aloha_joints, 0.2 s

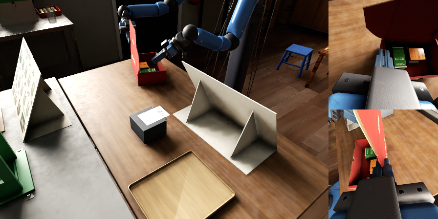R joints -1 46 47 60 -86 -84, 700 -14 175, 7 86 -50, 100 -9 0, 7. L joints 11 11 106 25 -71 -27, 642 238 156, 74 -26 -63, -32 -95 1, 2. Torso joints 650. Base. Camera 984 1235 676, -29 -72 -63, -93 37 0
[0.198, 0.193, 1.846, 0.431, -1.248, -0.480, 0.02, -0.015, 0.796, 0.828, 1.045, -1.510, -1.474, 0.08, 0.650, 0.000, 0.000, 0.000]

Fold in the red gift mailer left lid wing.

[0.292, 0.339, 1.686, 0.622, -1.340, -0.694, 0.00, -0.015, 0.794, 0.831, 1.043, -1.506, -1.471, 0.06, 0.650, 0.000, 0.000, 0.000]
